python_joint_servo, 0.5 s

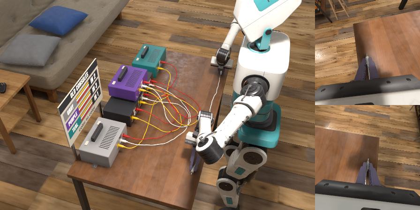R joints 80 69 -125 136 -134 93 -12, 245 -398 17, 0 -50 -87, -100 -1 0, 11. L joints 65 67 -110 138 -137 100 -13, 242 379 17, 3 50 -86, 100 -5 0, 11. Torso joints 393. Base. Camera 116 1309 1343, 23 -68 -70, -95 -31 -1
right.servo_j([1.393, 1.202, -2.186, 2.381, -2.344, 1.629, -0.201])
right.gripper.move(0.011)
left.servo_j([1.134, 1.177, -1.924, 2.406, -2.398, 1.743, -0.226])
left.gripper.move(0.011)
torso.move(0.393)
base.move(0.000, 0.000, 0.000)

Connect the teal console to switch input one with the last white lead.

right.servo_j([1.530, 1.208, -2.138, 2.407, -2.337, 1.635, -0.539])
right.gripper.move(0.000)
left.servo_j([1.296, 1.099, -1.885, 2.415, -2.325, 1.779, -0.477])
left.gripper.move(0.000)
